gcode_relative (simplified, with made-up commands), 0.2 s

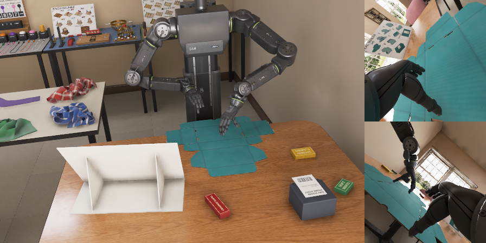R 294 -60 818, 68 14 -72, 71 15 69, 81, tips 13 -11 103, 18 89 104, 3 89 105, -11 90 102, -24 88 86. L 478 56 784, 16 7 -98, -47 88 -1, 81, tips 13 11 103, 18 -89 104, 4 -89 106, -11 -90 102, -24 -88 86. Base. Camera 1999 -222 1666, -88 3 -47, 8 99 -8

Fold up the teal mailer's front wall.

T1 G91 G1 X0.4 Y-0.2 Z-0.2
T2 G91 G1 X0.6 Y-0.6 Z0.0
